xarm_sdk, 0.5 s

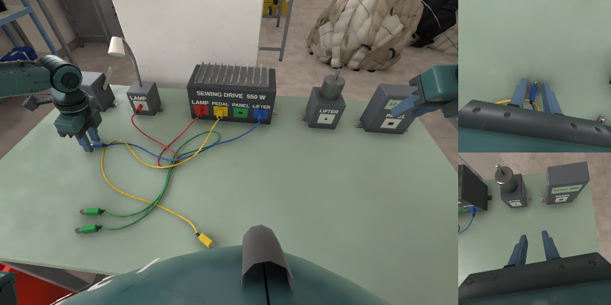R 498 -296 1008, 50 7 -86, 15 -99 0, 30. L 489 441 836, 0 15 -99, 100 6 1, 30. Base. Head 7 48. Camera 107 10 1275, 66 8 -74, 12 -99 0
right.set_servo_cartesian([497.5, -295.7, 1007.8, 179.8, -30.2, 8.8])
right.set_gripper_position(230)
left.set_servo_cartesian([488.6, 441.1, 836.2, 179.4, -8.7, 93.6])
left.set_gripper_position(230)
base.move(0.0, 0.0, 0.0)
head.move(7.0, 48.1)

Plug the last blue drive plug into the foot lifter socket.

right.set_servo_cartesian([497.4, -295.6, 1007.9, 179.8, -30.2, 8.8])
left.set_servo_cartesian([488.6, 441.1, 835.2, 179.4, -8.7, 94.1])
left.set_gripper_position(0)
base.move(0.2, 0.0, 0.0)
